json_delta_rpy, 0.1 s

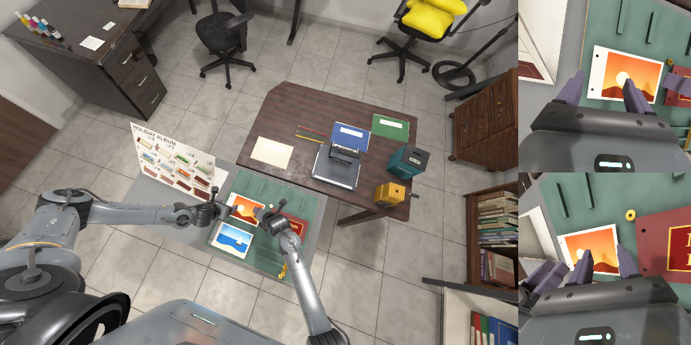R 361 71 68, 25 42 -87, -2 -90 -43, 44. L 338 223 72, 45 -15 -88, -2 -99 16, 70. Base. Camera 212 20 979, 34 13 -93, 35 -94 0

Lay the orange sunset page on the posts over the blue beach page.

{"right": {"position": {"x": -0.5, "y": 0.1, "z": -0.2}}, "left": {"position": {"x": 7.9, "y": -1.6, "z": -0.8}}}
